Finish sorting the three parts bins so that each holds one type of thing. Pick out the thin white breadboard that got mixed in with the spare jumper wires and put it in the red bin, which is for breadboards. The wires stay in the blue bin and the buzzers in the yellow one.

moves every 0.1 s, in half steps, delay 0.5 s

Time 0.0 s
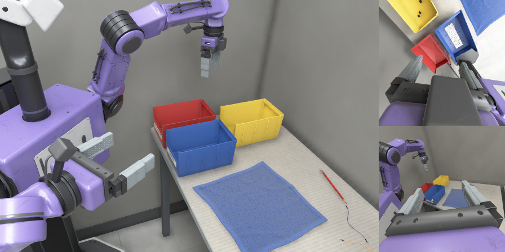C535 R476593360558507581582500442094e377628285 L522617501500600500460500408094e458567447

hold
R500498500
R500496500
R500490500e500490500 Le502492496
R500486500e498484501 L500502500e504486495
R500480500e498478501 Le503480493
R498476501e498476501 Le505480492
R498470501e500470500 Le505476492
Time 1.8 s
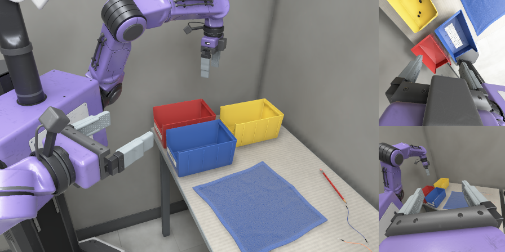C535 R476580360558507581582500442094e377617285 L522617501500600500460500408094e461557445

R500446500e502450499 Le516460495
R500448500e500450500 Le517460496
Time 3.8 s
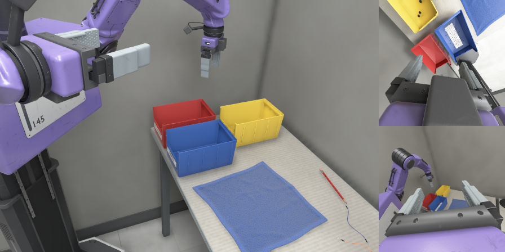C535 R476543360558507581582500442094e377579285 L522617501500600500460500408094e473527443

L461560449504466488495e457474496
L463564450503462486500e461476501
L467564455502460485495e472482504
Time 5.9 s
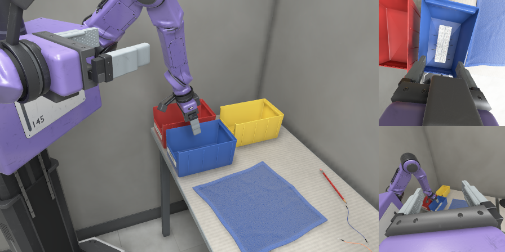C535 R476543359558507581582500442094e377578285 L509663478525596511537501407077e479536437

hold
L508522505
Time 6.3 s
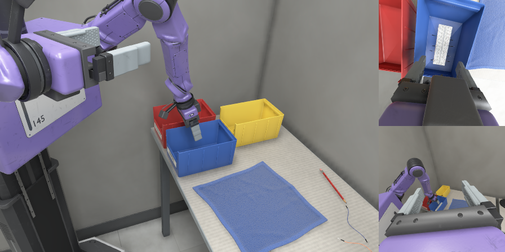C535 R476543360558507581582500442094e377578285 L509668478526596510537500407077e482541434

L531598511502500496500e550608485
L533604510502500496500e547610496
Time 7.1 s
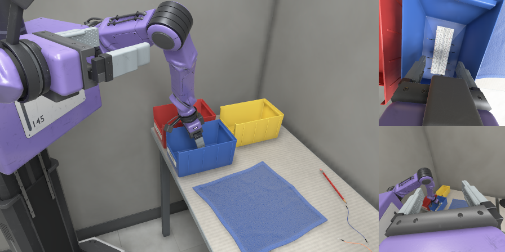C535 R476543360558507581582500442094e377578285 L515684479528595511537500407077e491559432

hold
hold
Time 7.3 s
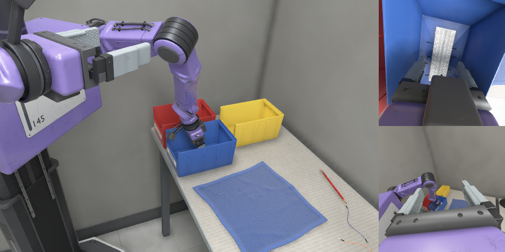C535 R476543360558507581582500442094e377578285 L517693480528595512537500407077e494568432

hold
hold
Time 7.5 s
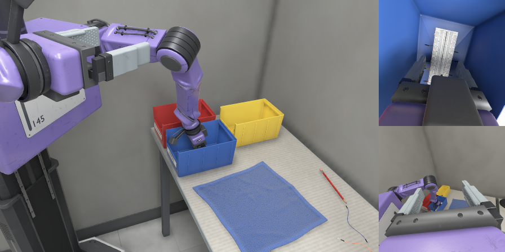C535 R476543360558507581582500442094e377578285 L519698481529595512537500407077e495573433

L500500500500500500460
L500500500500500500460
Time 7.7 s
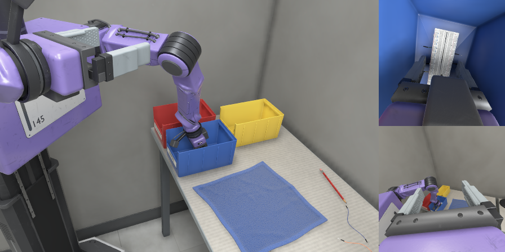C535 R476543360558507581582500442094e377578285 L519701481528595512537500407077e496575434

L500500500500500500460
L500500500500500500490
L500492500500500500490
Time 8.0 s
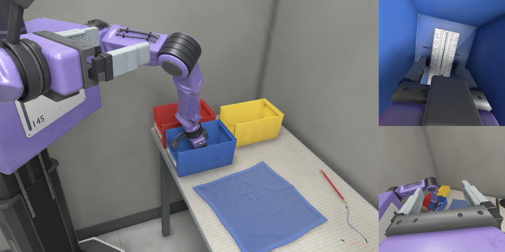C535 R476543360558507581582500442094e377578285 L520701482529595512537500407077e496576434

L499478498500500500490
L497458499
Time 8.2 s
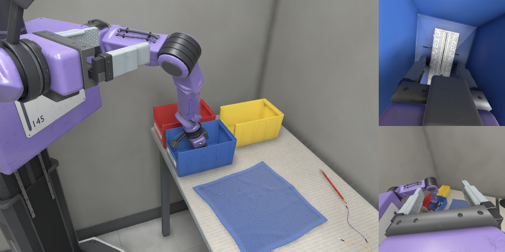C535 R476543360558507581582500442094e377578285 L520701482529595512537500407069e496576434

L494442499
L493434500
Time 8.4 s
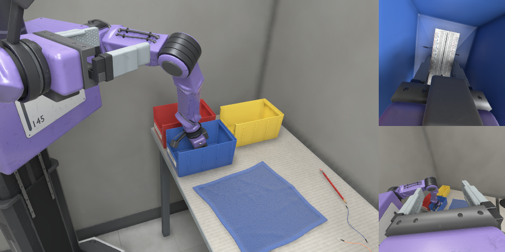C535 R476543360558507581582500442094e377578285 L520701482529595512537500407054e496576434

L492438498
L493454500
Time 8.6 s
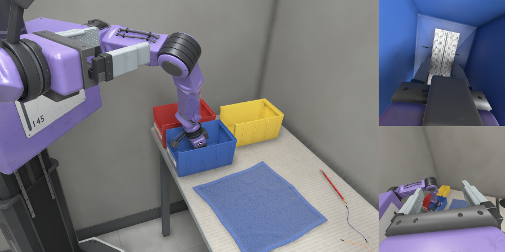C535 R476543360558507581582500442094e377578285 L519700482529595512537500407054e496575434

L494474499
hold
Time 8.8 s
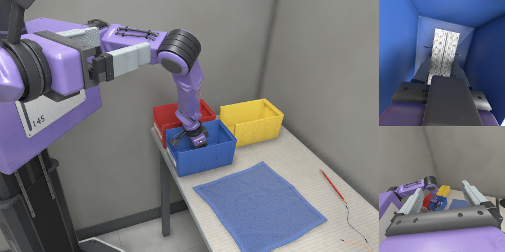C535 R476543360558507581582500442094e377578285 L519697481529595512537500407054e495572433

hold
hold
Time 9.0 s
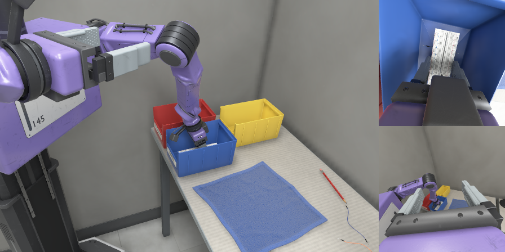C535 R476543360558507581582500442094e377578285 L519692481529595512537500407054e494567433

hold
L500470500
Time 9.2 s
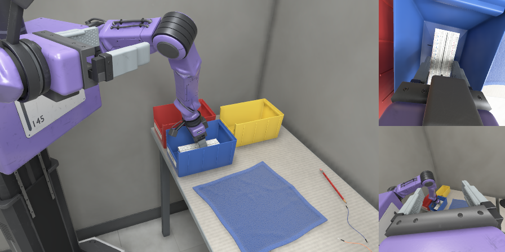C535 R476543360558507581582500442094e377578285 L518687481529595512537500407054e493562433

L499438503e483434518
L495406515e472402534
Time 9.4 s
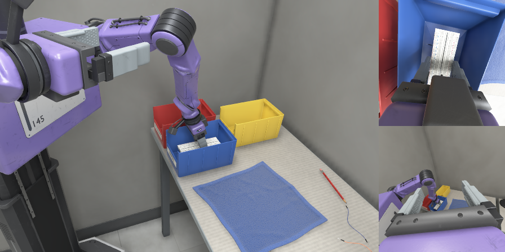C535 R476543360558507581582500442094e377579285 L518685481529595512537500407054e492561433

L488396529
L476406556
L466424581
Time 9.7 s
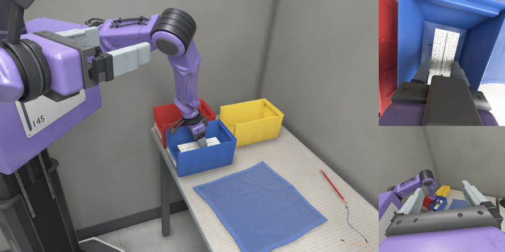C535 R476543360558507581582500442094e377578285 L518685481529595512537500407054e492561433

L458452602
L455476612
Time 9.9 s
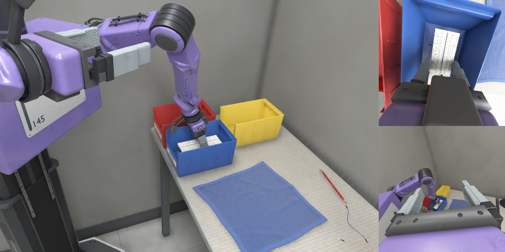C535 R476543360558507581582500442094e377578285 L518679481529595512537500407054e490552435

L453500615
L454518614
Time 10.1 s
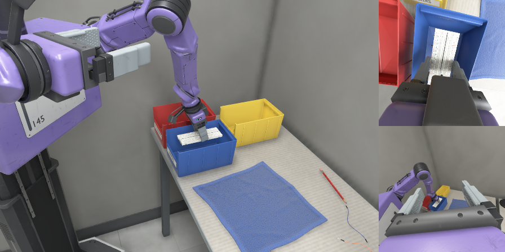C535 R476543360558507581582500442094e377578285 L517672483529595512537500407054e488547437

L458542605
L463566590
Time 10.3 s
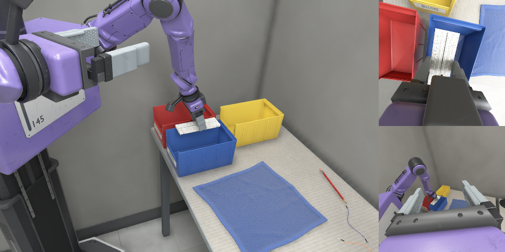C535 R476543360558507581582500442094e377578285 L514664489529595512537500407054e486540442

L473594562
L486610537
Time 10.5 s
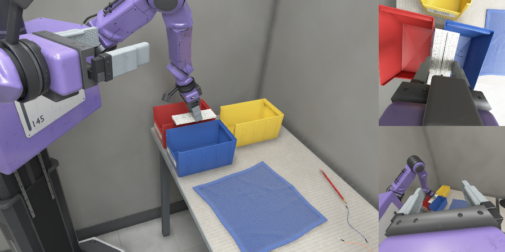C535 R476543360558507581582500442094e377578285 L511661499529595511537500407054e488539448

L495616515
L498610504
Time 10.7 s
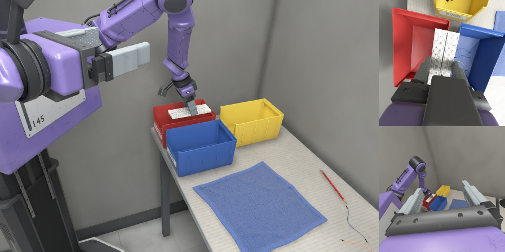C535 R476543360558507581582500442094e377578285 L506663509529595511537500407054e492542455

L498596497
L498580497
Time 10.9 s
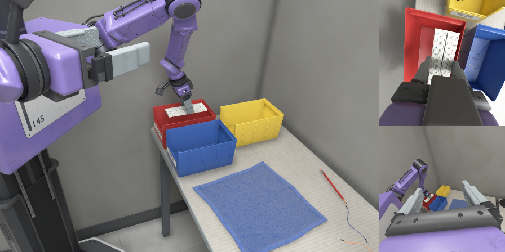C535 R476543360558507581582500442094e377578285 L503668518529595511537500407054e497548463

L499560498
L499542498
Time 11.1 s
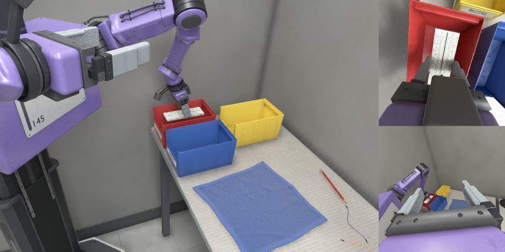C535 R476543360558507581582500442094e377578285 L501677522529595511537500407054e502557469

L499524498
hold
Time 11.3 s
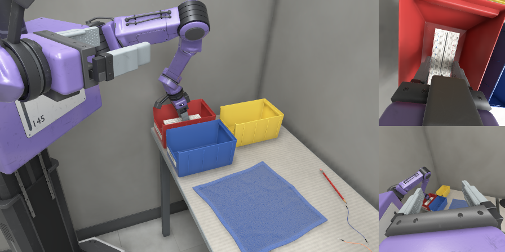C535 R476543360558507581582500442094e377578285 L501690523529595512537500407054e505570473

hold
hold
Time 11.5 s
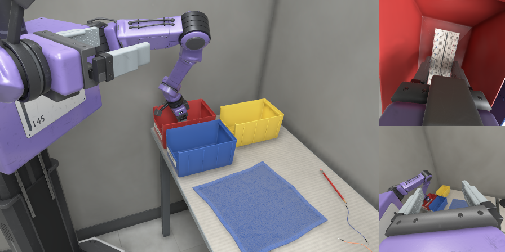C535 R476543360558507581582500442094e377578285 L501695523529595512537500407054e505574474

hold
L502500499500500500518
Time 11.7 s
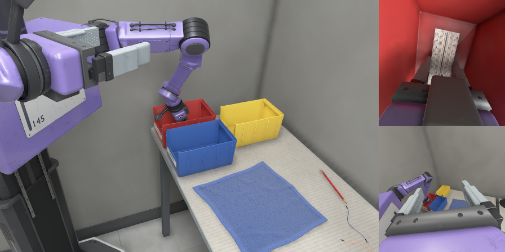C535 R476543360558507581582500442094e377578285 L501700523529595512537500407054e506578475

hold
hold
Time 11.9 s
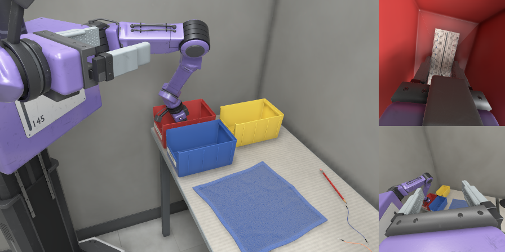C535 R476543360558507581582500442094e377578285 L501701523529595512537500407054e506579475

L500500500
L497496499
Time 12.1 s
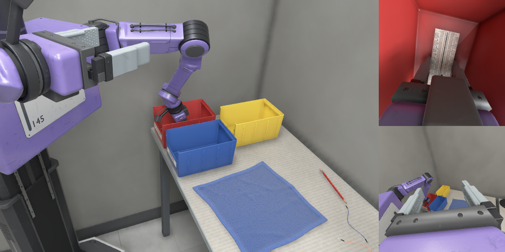C535 R476543360558507581582500442094e377578285 L501701523529595512537500407054e506579475

L492476498
L485450495
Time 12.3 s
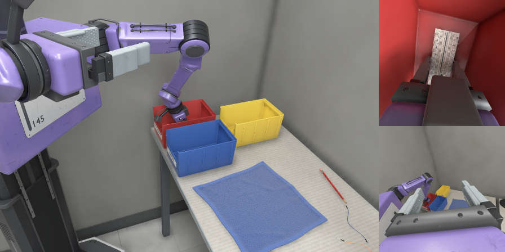C535 R476543360558507581582500442094e377578285 L501701523529595512537500407070e506579475

L477422491
L471406488
L468396487498500501500
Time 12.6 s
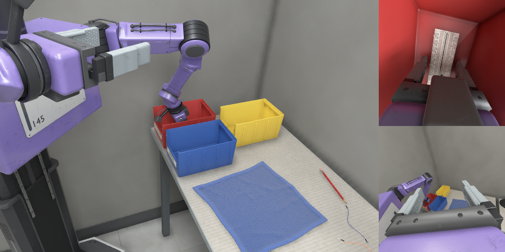C535 R476543360558507581582500442094e377578285 L501701523529595512537500407072e506579475

L465394486498500504500
L465396486
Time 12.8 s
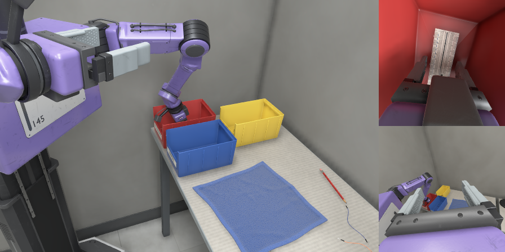C535 R476543360558507581582500442094e377578285 L500699522529595512537500407072e506575474

L468400487498500504500
L474414488
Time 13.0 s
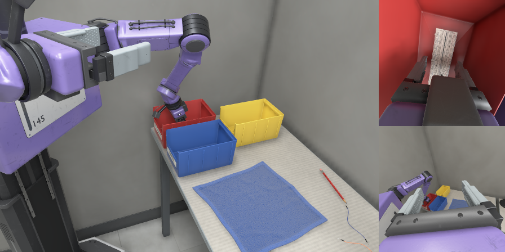C535 R476543360558507581582500442094e377578285 L499694522529595512537500407072e505572473

L480432491
L487460494
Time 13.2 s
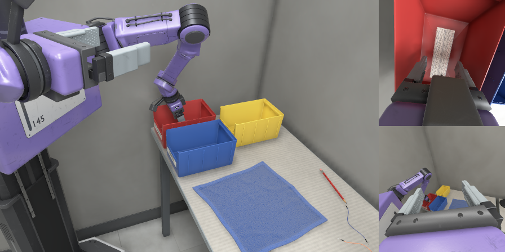C535 R476543360558507581582500442094e377578285 L496685521529595512537500407072e504565470

L494482499
hold
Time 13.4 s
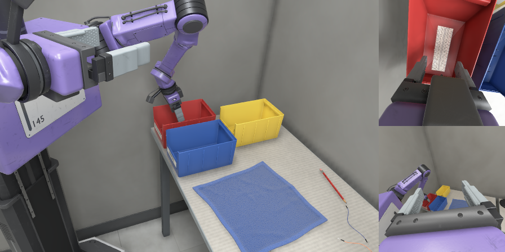C535 R476543360558507581582500442094e377578285 L492673519527596511537500407072e500552466

hold
hold
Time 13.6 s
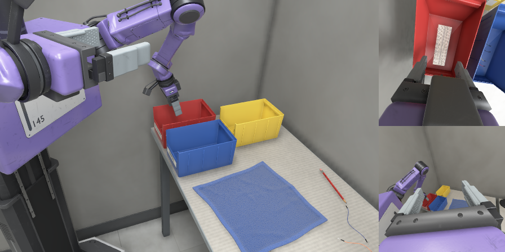C535 R476543360558507581582500442094e377578285 L490665518527596510537500407072e497547463

hold
hold
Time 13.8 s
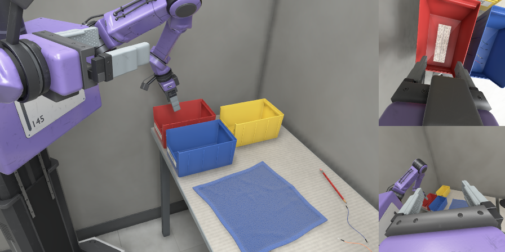C535 R476543360558507581582500442094e377578285 L489662518527596511537500407072e496545462

hold
hold
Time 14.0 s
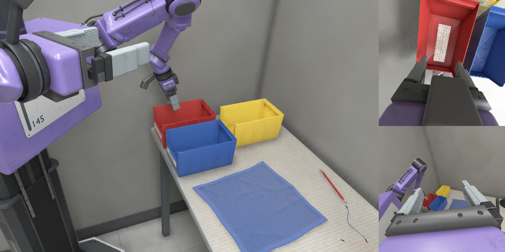C535 R476543360558507581582500442094e377578285 L489662518526596510537500407072e495545462

hold
hold
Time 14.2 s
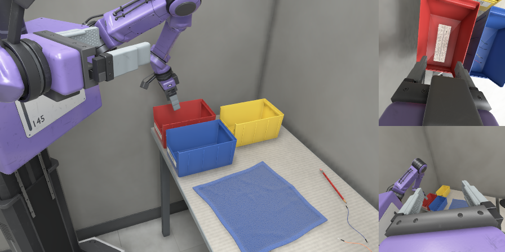C535 R476543360558507581582500442094e377578285 L489662518526596510537500407072e495545462

hold
hold
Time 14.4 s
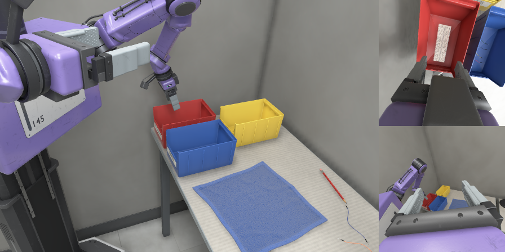C535 R476543360558507581582500442094e377578285 L489662518526596510537500407072e495545462

hold
hold
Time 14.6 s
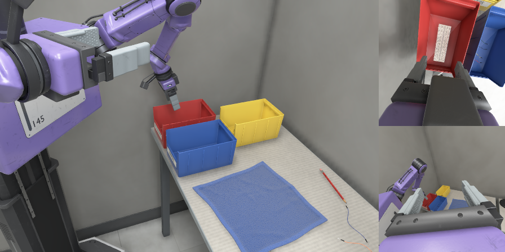C535 R476543360558507581582500442094e377578285 L489662518526596510537500407072e495545462

hold
hold
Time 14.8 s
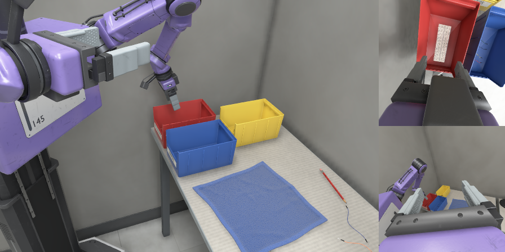C535 R476543360558507581582500442094e377578285 L489662518526596510537500407072e496545462

hold
hold
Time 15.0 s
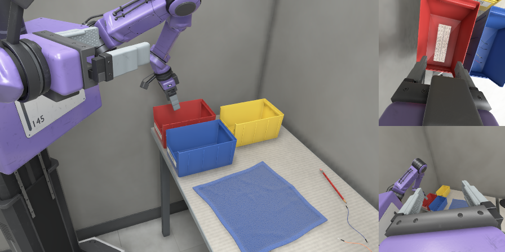C535 R476543360558507581582500442094e377578285 L489662518526596510537500407072e496545462

done
